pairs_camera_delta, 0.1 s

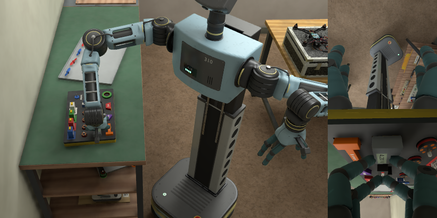R -290 70 1549, -11 19 98, -99 7 -12, 19, tips 18 -17 130, 19 18 131, -19 7 127, -19 -6 127. L 379 145 1122, -3 72 70, -98 12 -17, 112, tips 19 66 131, 19 -66 131, -19 -66 131, -19 66 131. Base. Camera 2046, 3 -72 -70

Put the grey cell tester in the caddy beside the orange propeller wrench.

R: position x=+0 y=-6 z=-6 rotation rx=+0.1 ry=+0.0 rz=+0.0 grip=-15 thumb thumb_x=+0 thumb_y=+10 thumb_z=-4 index index_x=+0 index_y=-17 index_z=-6 middle middle_x=+0 middle_y=-3 middle_z=-2 ring ring_x=+0 ring_y=+3 ring_z=-1 | L: position x=+0 y=+0 z=+0 rotation rx=-0.1 ry=+0.0 rz=+0.0
